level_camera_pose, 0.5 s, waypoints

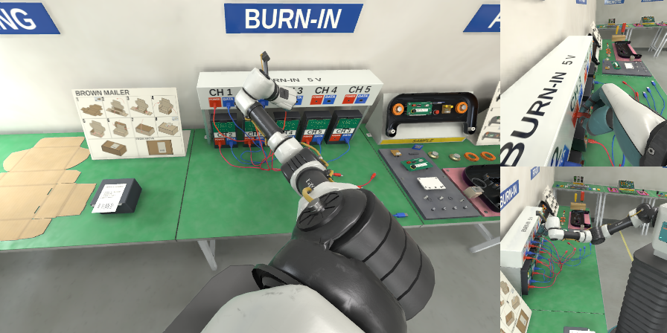R 142 444 726, 5 78 63, 100 -1 -6, 0, tips 9 40 123, 16 60 126, 7 45 63, -10 43 56, -22 41 51. Base. Head -49 49. Camera 688, 1 76 65, 100 -1 0
R536611432505578563600499494000t500500500i500500500m500500500r500500500l500500500 B500500500 E500500

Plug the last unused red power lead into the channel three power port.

R535612432503577563600500495000t500499500i500501500l501499501
